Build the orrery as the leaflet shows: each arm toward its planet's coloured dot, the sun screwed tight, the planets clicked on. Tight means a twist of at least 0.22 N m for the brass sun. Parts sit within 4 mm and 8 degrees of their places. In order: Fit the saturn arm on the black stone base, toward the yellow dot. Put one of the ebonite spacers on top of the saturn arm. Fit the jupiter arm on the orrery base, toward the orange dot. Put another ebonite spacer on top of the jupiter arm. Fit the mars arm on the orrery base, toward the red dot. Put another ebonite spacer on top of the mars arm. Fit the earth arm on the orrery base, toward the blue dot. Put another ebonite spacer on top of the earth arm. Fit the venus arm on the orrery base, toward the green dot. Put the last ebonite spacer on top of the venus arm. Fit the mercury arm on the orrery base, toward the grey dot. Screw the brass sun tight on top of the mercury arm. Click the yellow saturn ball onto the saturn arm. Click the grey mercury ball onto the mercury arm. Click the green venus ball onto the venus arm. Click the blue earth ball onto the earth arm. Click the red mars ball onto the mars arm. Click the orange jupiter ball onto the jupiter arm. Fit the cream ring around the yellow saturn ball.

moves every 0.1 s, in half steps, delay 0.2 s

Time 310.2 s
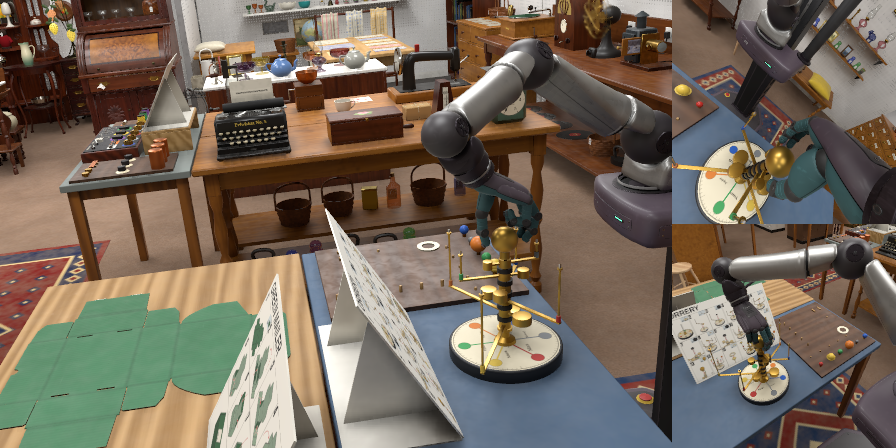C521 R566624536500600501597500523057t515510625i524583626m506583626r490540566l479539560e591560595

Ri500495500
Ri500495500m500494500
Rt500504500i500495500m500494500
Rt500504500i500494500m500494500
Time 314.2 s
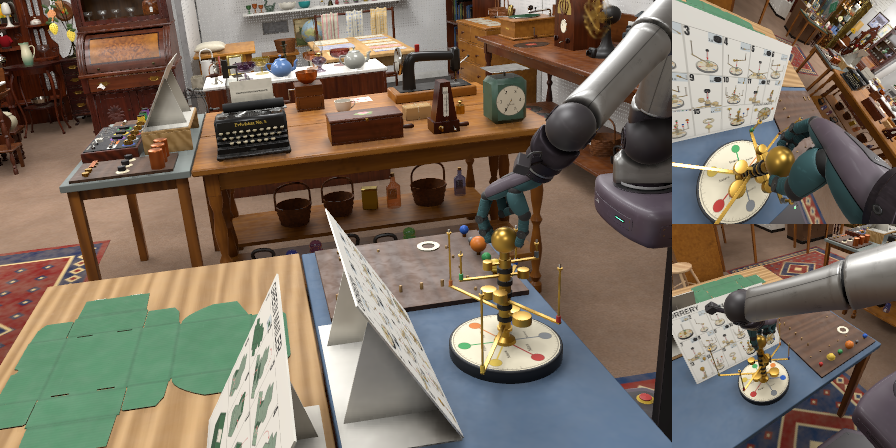C521 R565625536499600498452501588040t514517624i524572625m506572626r490542556l478541551e650538563

R504500502502644498500t504523495l500500499
R504500502502644496500
R502500502502616496500
R502500502502574496500
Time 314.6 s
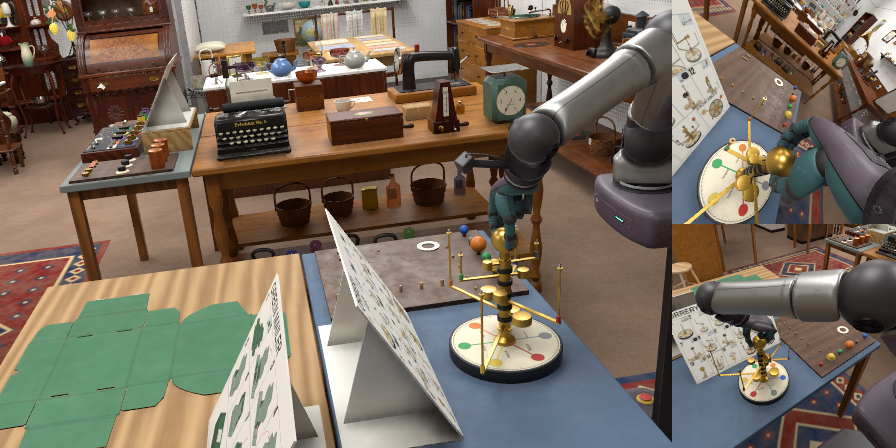C521 R565625536498600499518501598040t514517624i524572625m506572626r490542556l478542551e638551552

hold
R502500502500514498500t505522496m500489496r500501500
hold
hold
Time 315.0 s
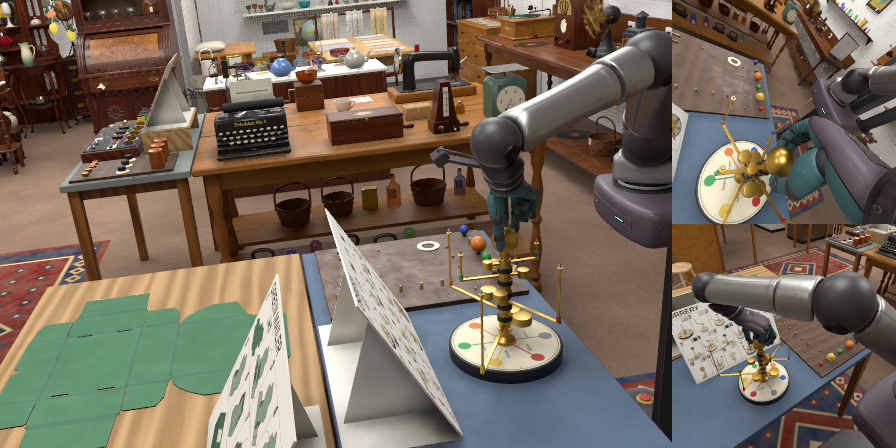C521 R565625536499600500548500588040t514517624i524572625m506573626r490543556l478541551e631556551

Rt505521496
Rt502510498i499495499m500495498
Rt500499500i500501500m500501500
Rt500498500i500502500m500502500
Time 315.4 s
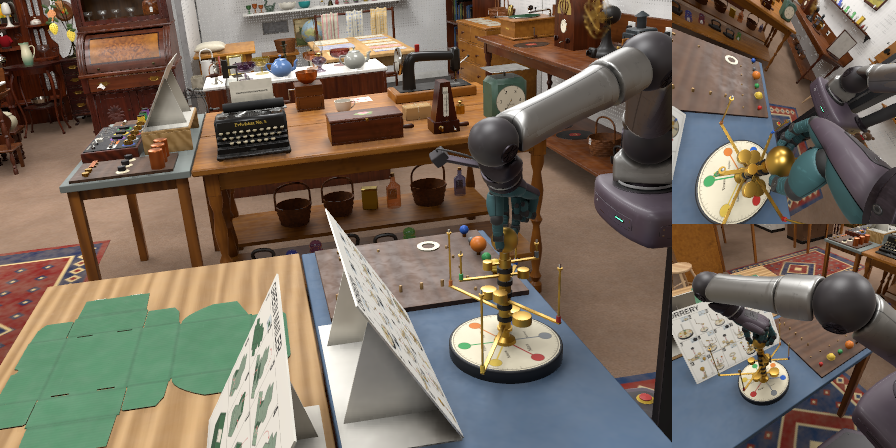C521 R565625536500600500549500587041t515517624i524573625m506573626r490543556l478541550e631556551

Rt500496500i500504500m500504500
Rt500492500i500509500m500510499r500498502l500499502
Rt500494500m500510499r500499503l501498505
Rt501498500i499505500m500506499r500498507l501499504
Rm500501500r500500505l501499506
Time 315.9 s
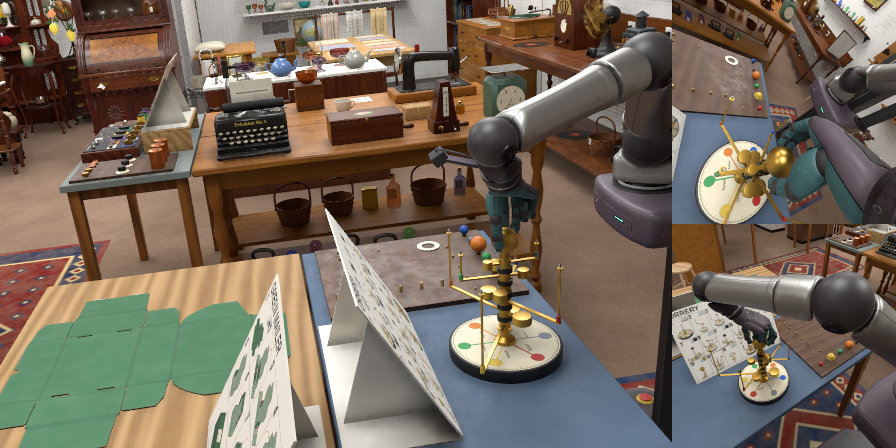C521 R565625536500600500549500587054t514511624i525580625m506580626r490542557l478541551e630556551

R502500502500472500500r500499503
R502500502500430500500m500499500r500500502l500499504
R502500502498392500500r500500502l500500502
R502500502500368500500r500500502
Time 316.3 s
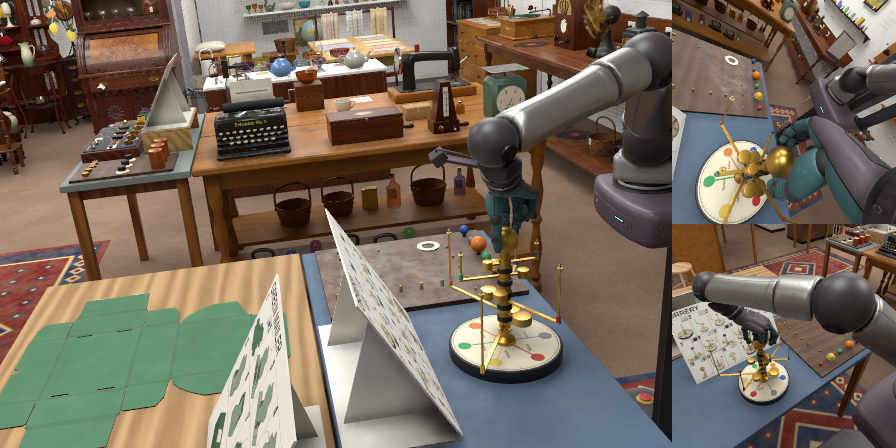C521 R565625536500600500543500590058t515510624i524583625m506584625r490541563l479539558e633555551

R502498502500358502500
R502498502500354502500r500499501
R502498502500354502500r500499501
R502500502500354502500
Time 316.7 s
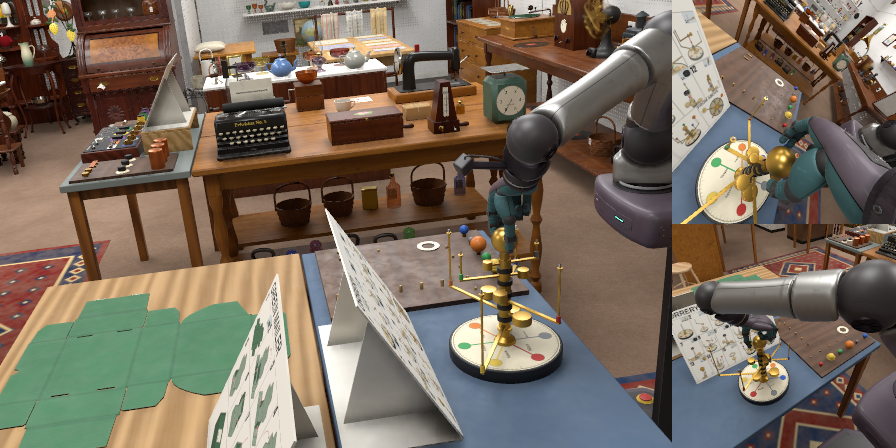C521 R565625536500600499478501597058t515510624i523583625m506583625r490541565l479539559e646543557

R502502500500354502500
R504502500500352502500
R506502498500356502500
R506500500500364502500
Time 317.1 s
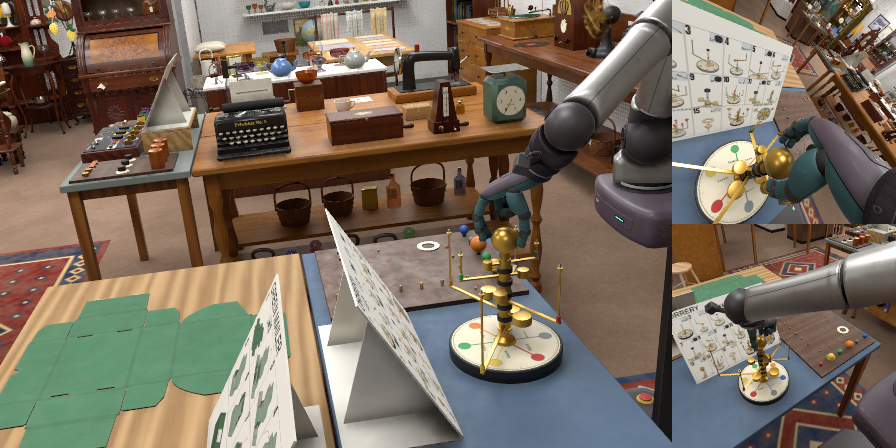C521 R565625536501600499415501553058t515510624i523583625m506583625r490540566l479539559e653531574

R504500500498376502500
R502498500498394502500
R502498502498408502500
R500496502498418502500
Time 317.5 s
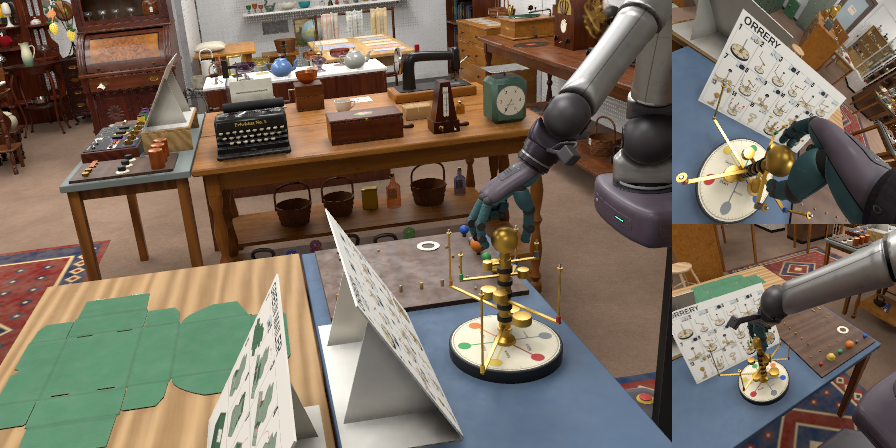C521 R565625535502600501403502477058t515510624i523583625m506583625r490540566l479539559e650525590

R500498502498424502500
R500498504498424502500
R500498502496424500500
R500496502496424500500
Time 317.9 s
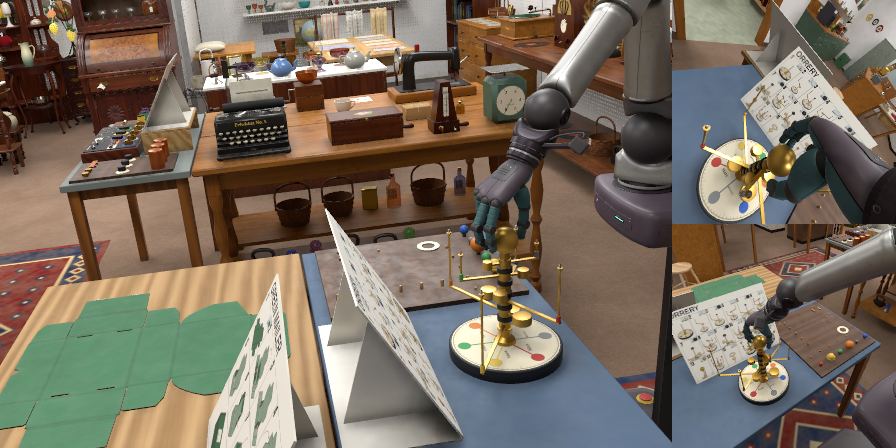C521 R565625535501600501418502443058t515510624i523583625m506583625r490540566l479539559e642524600

R500496502496414500500
R500496500496396500500
R502496500496378498500
R500496500496366498500
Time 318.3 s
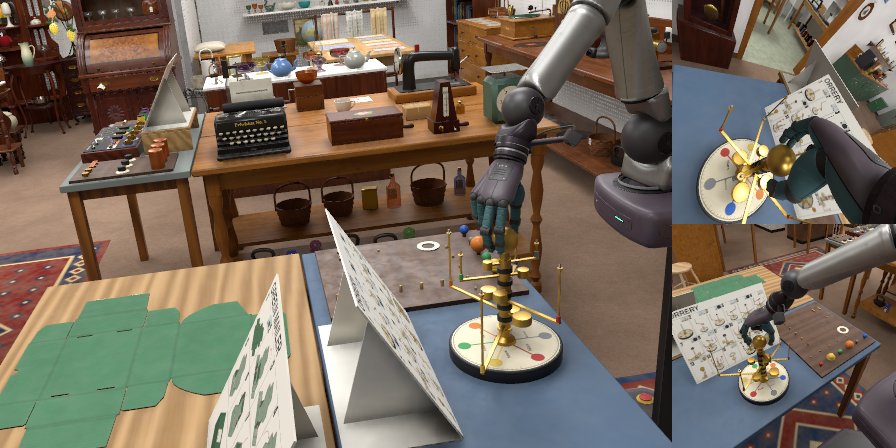C521 R565625536500600502449502414058t515510624i523583625m506583625r490540566l479539559e631526610

R500496502496358498500
R502498504496356498500e376582507
R502500506498354498500
R502502506500354498500
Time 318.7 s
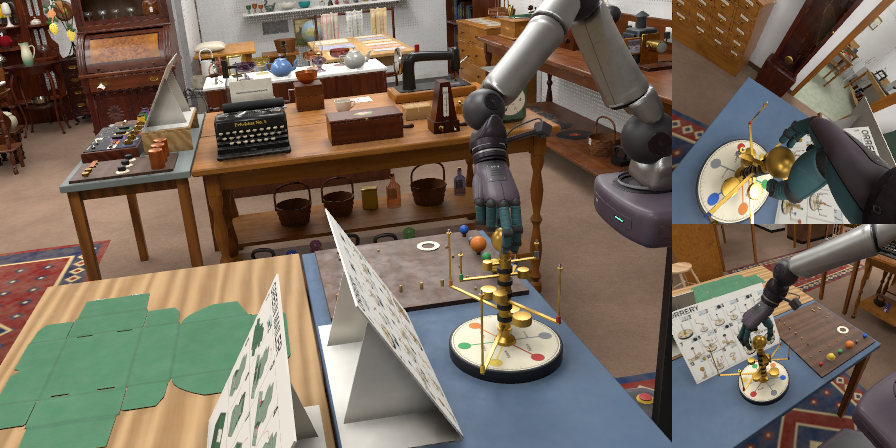C521 R566625535500600501518501402058t515510624i523583625m506583625r490540566l479539559e612536616

R500502506500354498500
R500502506502356498500
R500502506502356498500
R502502506502356500500
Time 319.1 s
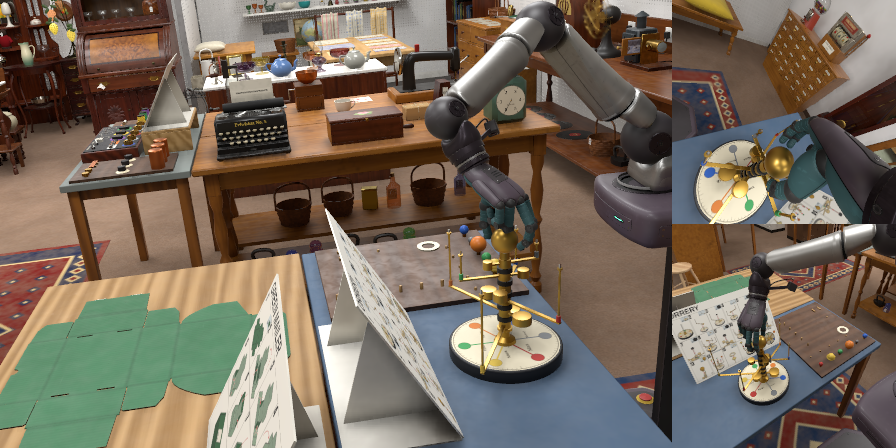C521 R566624535499600499582500443058t515510624i523583625m506583625r490540566l479539559e597550609

R502502506502374500500
R502502504504416500500
R502500504504456500500
hold
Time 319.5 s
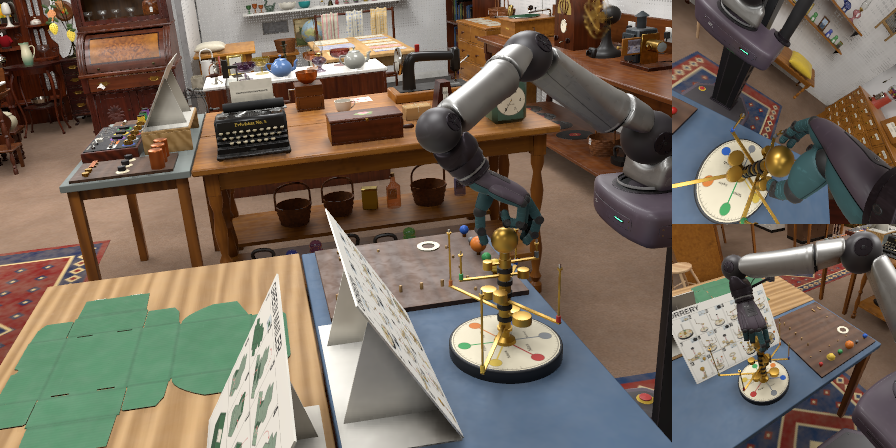C521 R566625536500600499598501518058t515510624i523583625m506583625r490540566l479539559e591559597

hold
hold
hold
Rt500506500i500495500m500495500
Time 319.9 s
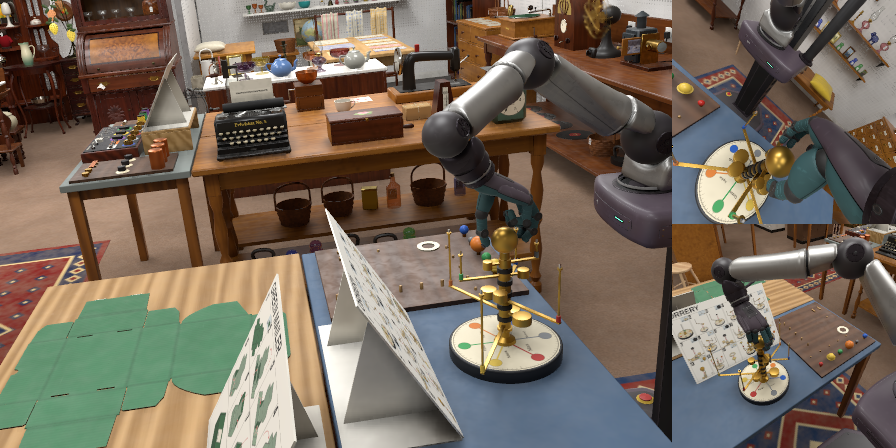C521 R565624536500600500597500525058t515510624i523583625m506583625r490540566l479539559e591560595

hold
Ri500495500m500495500
Rt500504500i500495500m500495500
Rt500499500i500495500m500495500
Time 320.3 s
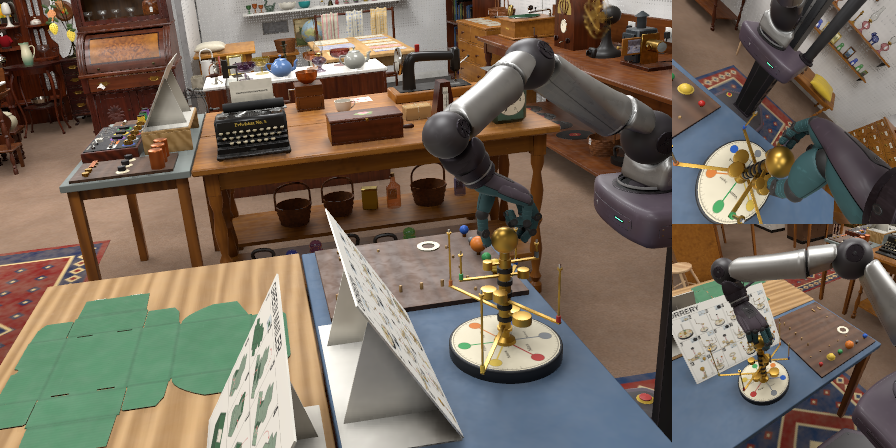C521 R566624536500600500597500525049t515515624i523578625m506579625r490540566l479539559e591560595

Ri500495500m500495500
Ri501500500m500499500
Rt500510499i500496499m500496499r500500499l500500499
Rt501522496i499491498m500492497r500500497l500500497
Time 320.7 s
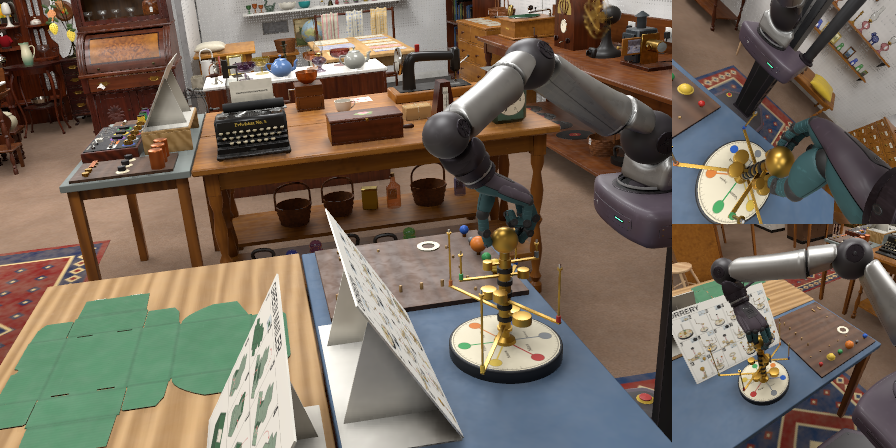C521 R566624536500600500597500525045t515514624i524574626m506575625r490540566l479539559e591560595

Rt502530493i498486497m500487496l501500497
R502502502500520500500r500500497
R502502502500560500500t503528493i498485497m500485496r500500497l501501498
R502502502500600498500l501501498
R502502502500628498500r500500497l500500498
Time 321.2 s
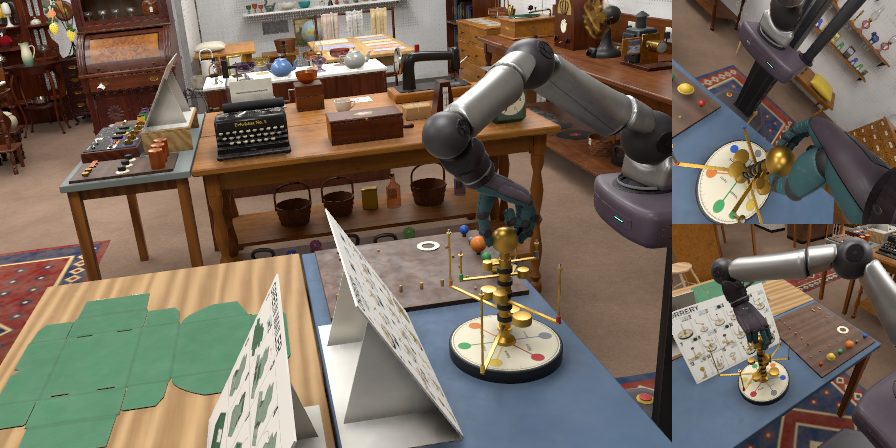C521 R565625536499600500599501516040t515518624i524573625m506574625r490540562l479539556e591559596

R502502500500640498500r500500497l500500498
R502502500500646498500
R502502500498648498500r499501498l500501498
R500502502498648500500
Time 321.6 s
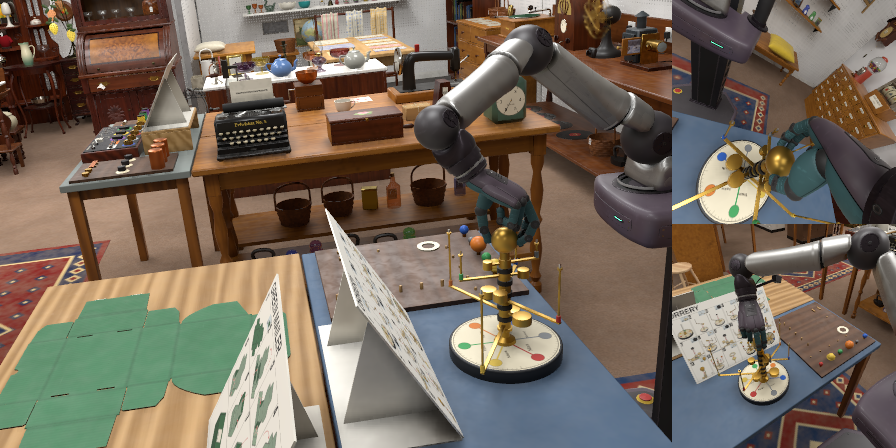C521 R566625536500600501591501458040t515518624i524573625m506573625r491540559l479540554e596550609

R500502502498646500500
R500502502498646500500t502529493m499487496r500501499l500501499e625410509
R500502504498644500500
R500502504498640502500
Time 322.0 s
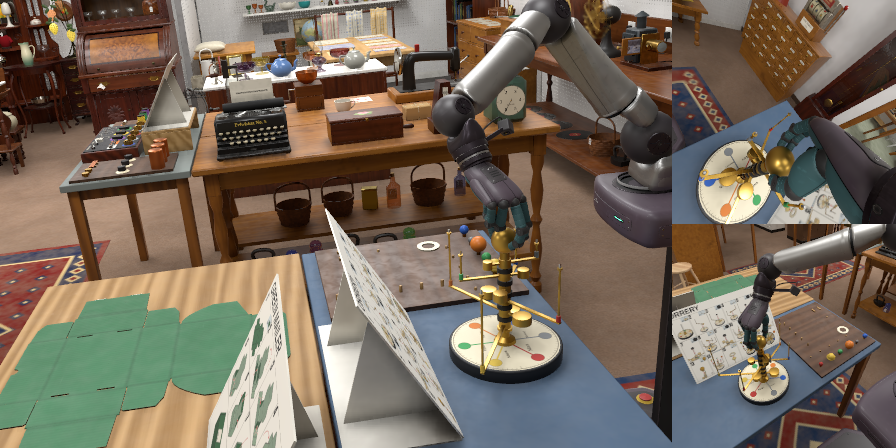C521 R565624535501600501534501406040t515517624i524572625m506573625r490541557l478541552e612536616

R500504504498632502500r500501499l500500499
R500504504498614502500
R500502504498594502500
R500502504498580502500
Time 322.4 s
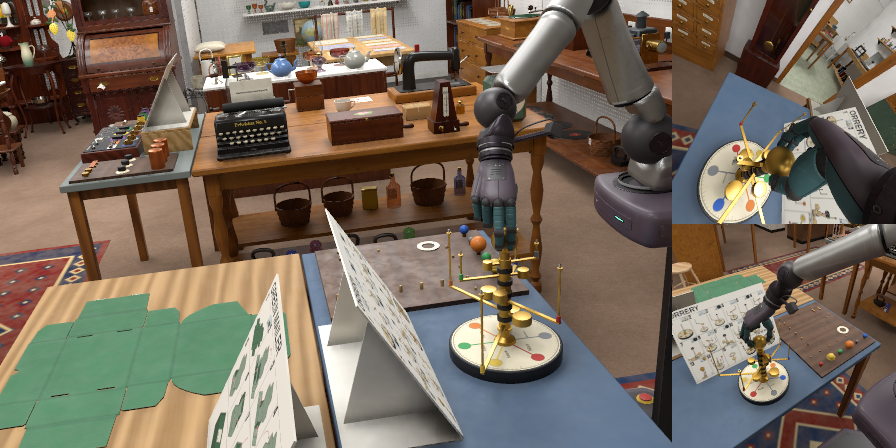C521 R565625535501600501461502408040t515518624i524573625m505573625r490542556l478542551e631527610

R502502504498574502500
R502502504500574502500
R502502504500572502500
R502502504500572502500
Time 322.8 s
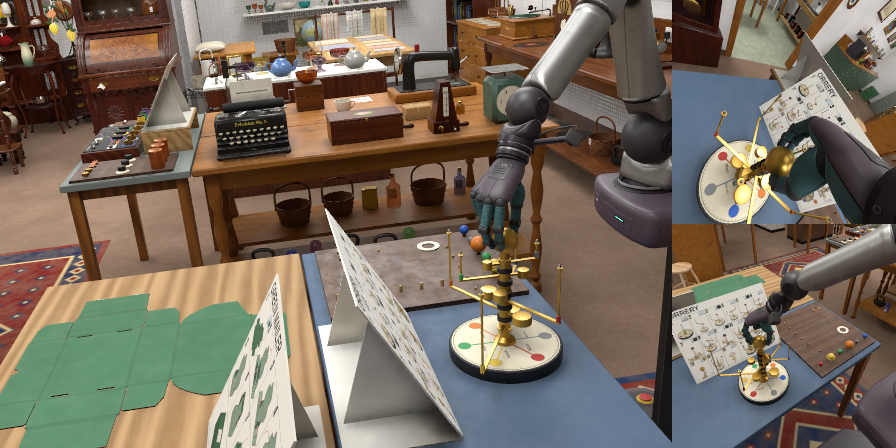C521 R565625535501600500425501434040t515518624i524573625m505573625r490542556l478541551e642524601

R502504504500576502500
R502504504502590502500
R500502504502606502500
R500502504504622504500
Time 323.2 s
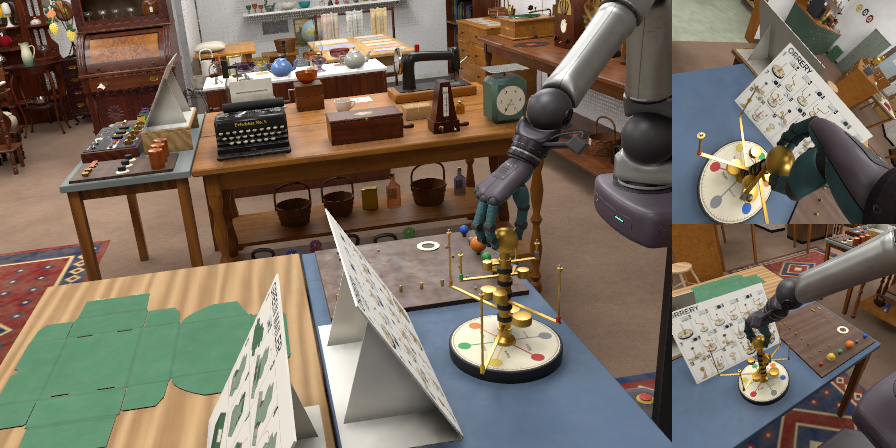C521 R565625535502600499405501468040t515518624i524573625m505573625r490542556l478541551e649525591

R500502506504634504500
R502502506504640504500
R502502506504644504500
R502502504504646502500
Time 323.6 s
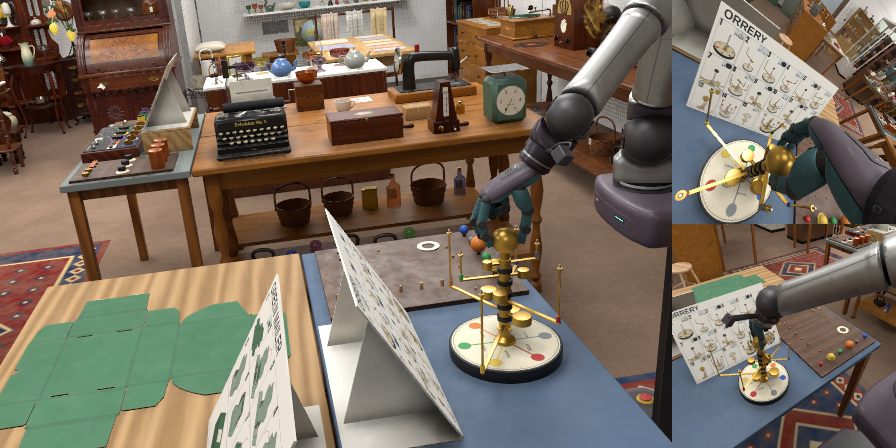C521 R565625535501600498405502531040t515518624i524573625m506573625r490542556l478541551e653531575

R504502504504646500500
R504504504502646500500
R504504504502646500500
R506504504502646498500
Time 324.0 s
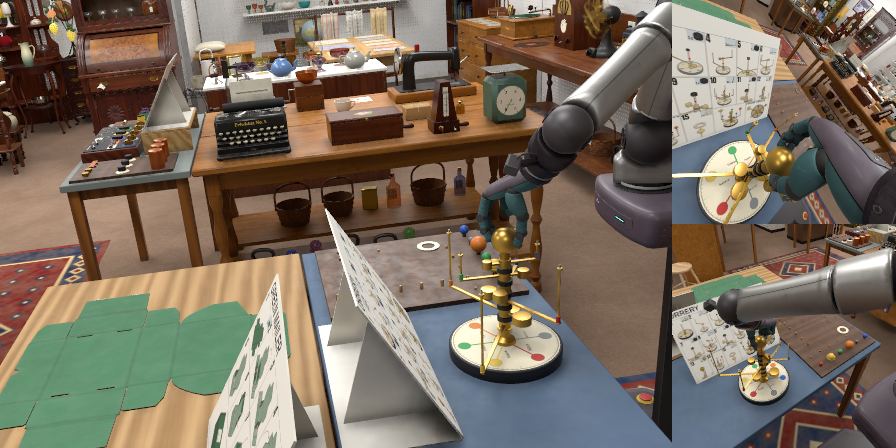C521 R565625536499600499454501589040t513518624i524572625m506573625r490542556l478541551e647543558

R506504502502644498500
R506502502502610496500t508529493m500486495r500501500
R506502502504568496500
Rt511529493m499484495
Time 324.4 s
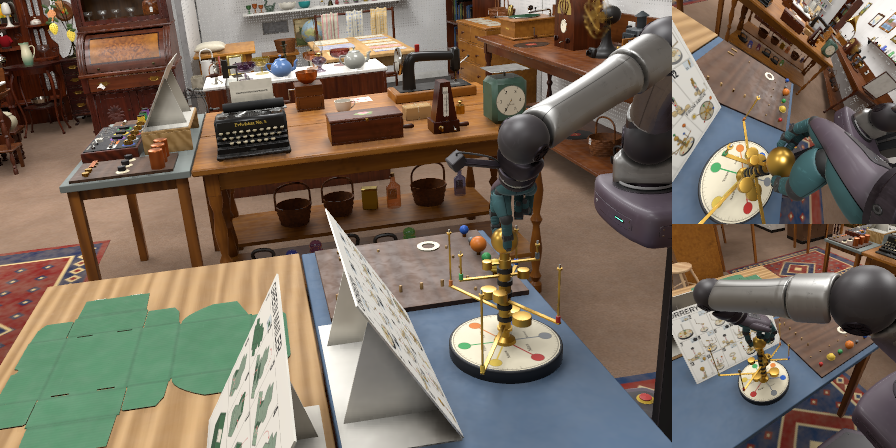C521 R565625536498600499529501596040t510518624i524572625m506574625r490542556l478541551e634554551

R508502499502512498500
Rt513529493
hold
Rt511525494i497489497m500487495
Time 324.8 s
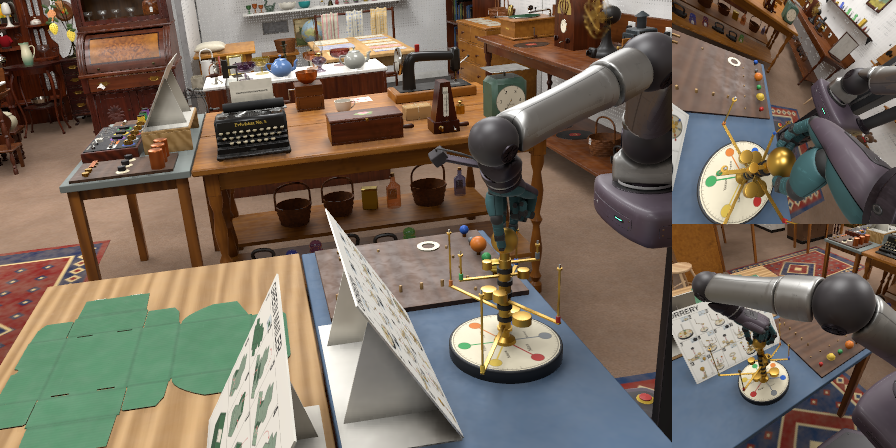C521 R565625536499600500548500588040t509518624i525571625m506574625r490543556l478541551e631556551

Rt504511499i499495499m500495499
R504504502t498500500i500501500m500501500
Rt498497500i500502500m500504500
Rt499496500i500504500m500505500
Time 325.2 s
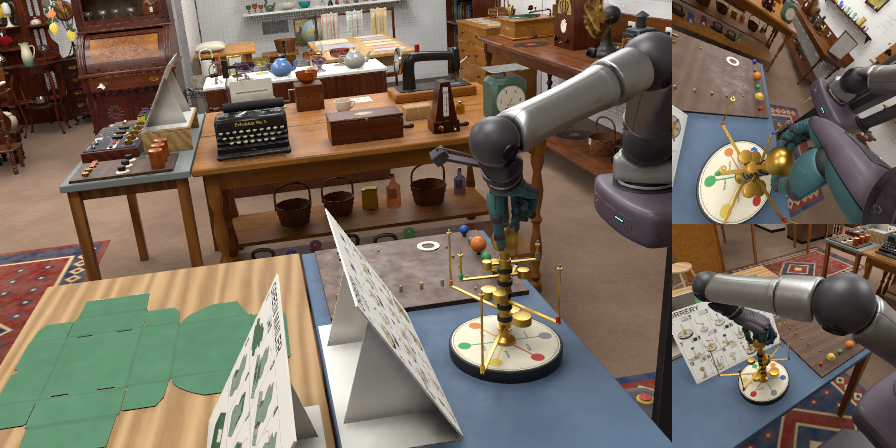C521 R565624536499600500548500588041t511517624i525573625m506574625r490543556l478541551e631556551

Rt502492500i500511500m500510500r500498503l500499503
Rt504493500i499510500m500506500r500497504
Rt504497500i499506500r500498506l501498506
hold
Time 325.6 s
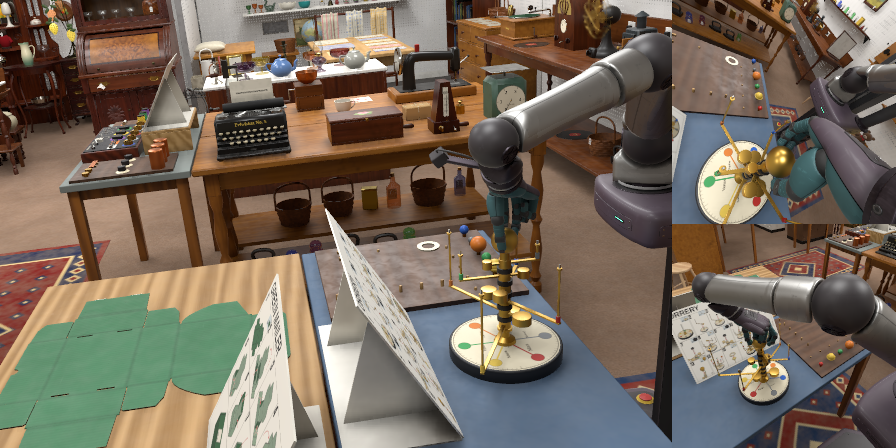C521 R565625536500600501549500587058t512510624i525582625m506583625r490541559l478541553e631556550

Rl500500503
Rt501501500i500499500r500500502l500500502
Rr500500502
Rr500500502l501500502
Rr500500502
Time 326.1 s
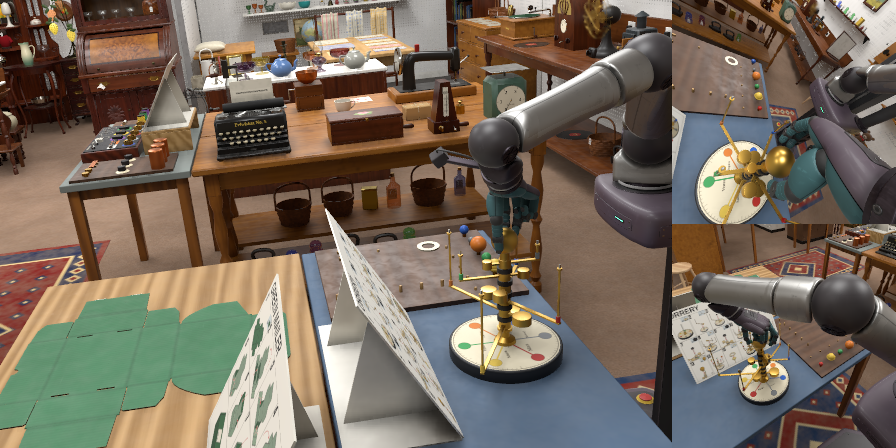C521 R565625536500600501548500587058t514510624i524583625m506583625r490540565l479539559e631557550

Rr500500502
R502500502t501504500i500496500m500496500l500500501
R502480502t501506500i500495500m500495500
R500456506i500495500m500495500
R486440531492504505500t500506500r500500499l500500499
R468440564485508509500t500501500r499500500l500499500
R455460599477510514500
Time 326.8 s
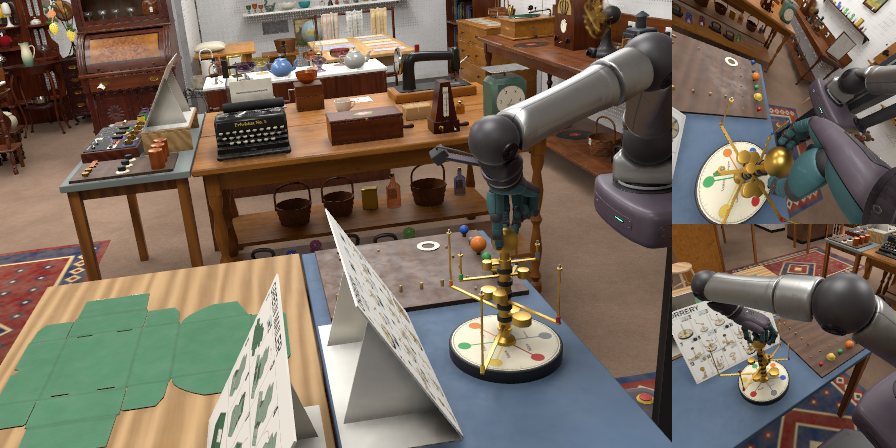C521 R565621536500600501548500588048t515516624i524578625m506578625r490540566l479539560e631555552

R450484622473512516500
R459508635473514518500
R471524638473514518500r501500500e516444561
R490540639475514518500e524446558
